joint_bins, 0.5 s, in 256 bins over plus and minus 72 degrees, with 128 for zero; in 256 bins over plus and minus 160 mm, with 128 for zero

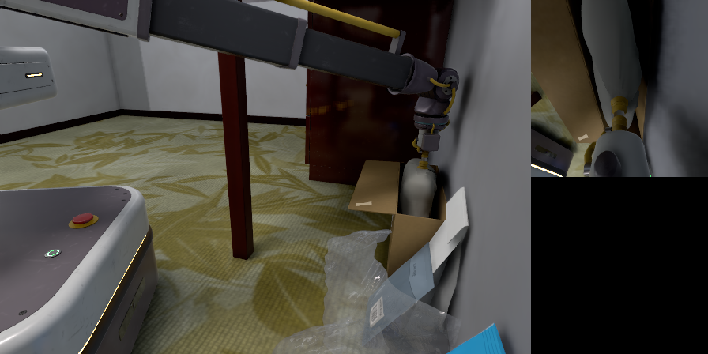R joints -14 76 219 222 0 -76 -59, 916 220 259, 0 0 -100, 96 -29 0, 0. Torso joints 175. Camera 509 -476 526, 4 93 -36, 100 -6 -3

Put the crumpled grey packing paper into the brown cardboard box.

128 122 135 135 128 134 128 0 128
